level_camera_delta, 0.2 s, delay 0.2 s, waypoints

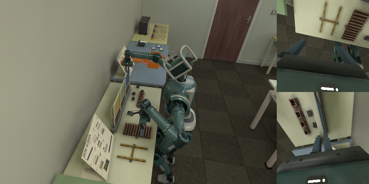R -66 1039 1811, 0 100 0, -99 0 16, 11. L 81 990 953, 0 100 0, 16 0 99, 110. Base. Camera 1342, 3 58 81, 100 -5 0

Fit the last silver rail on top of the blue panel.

R500511500500500499489 B500500500
